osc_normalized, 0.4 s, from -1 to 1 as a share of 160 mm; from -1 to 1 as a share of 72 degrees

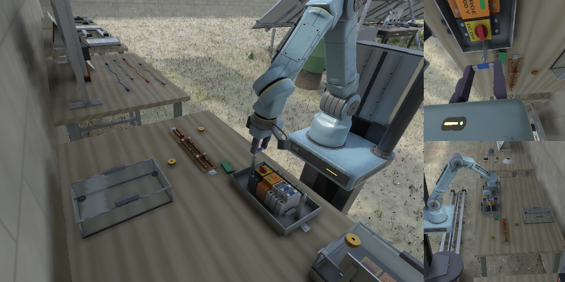R 542 53 137, 3 -8 -100, 99 12 2, 36. Base. Camera 954 437 524, -46 -69 -56, -85 53 5

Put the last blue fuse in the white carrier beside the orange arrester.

[-0.027, 0.493, -0.133, 0.047, 0.017, -0.072, 0.25, 0.000, 0.000, 0.000]
